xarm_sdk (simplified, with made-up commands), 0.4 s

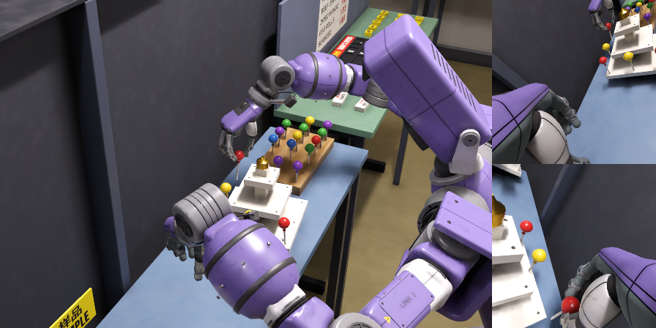R 625 -93 151, 0 0 -100, 65 76 0, 19, tips 15 29 124, 24 62 125, 7 63 124, -10 43 56. L 489 360 216, 0 0 -100, -77 64 0, 42, tips 15 -18 124, 24 -75 126, 6 -75 126, -10 -41 66. Camera 50 1063 980, 36 -75 -55, -90 -44 2
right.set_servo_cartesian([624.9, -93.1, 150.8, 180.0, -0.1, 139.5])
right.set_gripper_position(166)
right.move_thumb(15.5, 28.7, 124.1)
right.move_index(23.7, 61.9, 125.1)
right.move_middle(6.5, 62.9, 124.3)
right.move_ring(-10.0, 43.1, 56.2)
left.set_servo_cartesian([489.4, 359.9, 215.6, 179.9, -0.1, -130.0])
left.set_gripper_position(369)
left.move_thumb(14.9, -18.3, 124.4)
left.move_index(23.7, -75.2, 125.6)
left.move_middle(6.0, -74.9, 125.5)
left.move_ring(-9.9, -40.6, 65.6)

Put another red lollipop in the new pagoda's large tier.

right.set_servo_cartesian([614.0, -79.4, 147.5, 179.9, 0.0, 139.6])
right.set_gripper_position(34)
right.move_thumb(17.5, 37.9, 122.0)
right.move_index(22.5, 55.7, 123.2)
right.move_middle(6.4, 60.3, 123.6)
right.move_ring(-9.9, 42.4, 56.6)
left.set_servo_cartesian([489.4, 359.9, 215.6, 180.0, -0.1, -130.0])
left.set_gripper_position(373)
left.move_thumb(14.8, -17.9, 124.5)
left.move_index(23.8, -75.6, 125.5)
left.move_middle(5.9, -74.9, 125.5)
left.move_ring(-9.9, -41.0, 65.4)
